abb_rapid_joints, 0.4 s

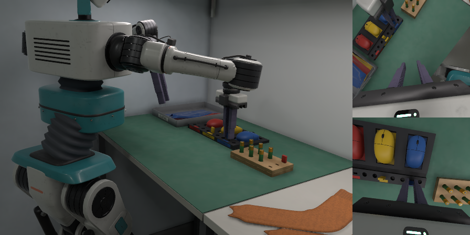R joints 70 68 -77 104 81 -86 60, 434 -365 41, 0 0 -100, -42 -91 0, 16. L joints 83 -9 -74 104 77 -97 39, 286 -164 177, 8 -25 -97, -94 -34 1, 39. Torso joints 340. Base. Camera -759 -920 474, 80 53 -27, 56 -83 2
T_ROB_R: MoveAbsJ [69.5,67.9,-76.6,103.8,81.0,-86.4,60.3], vmax, fine, tool0;
T_ROB_R: g_MoveTo 16.4;
T_ROB_L: MoveAbsJ [82.6,-9.3,-73.7,104.0,77.1,-96.9,39.3], vmax, fine, tool0;
T_ROB_L: g_MoveTo 39.2;
Set_torso [340.3];
Set_base [0.0,0.0,0.0];

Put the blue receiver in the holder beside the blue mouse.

T_ROB_R: MoveAbsJ [68.9,67.8,-76.8,103.6,80.5,-85.5,60.2], vmax, fine, tool0;
T_ROB_R: g_MoveTo 13.6;
Set_base [-0.2,0.0,0.0];
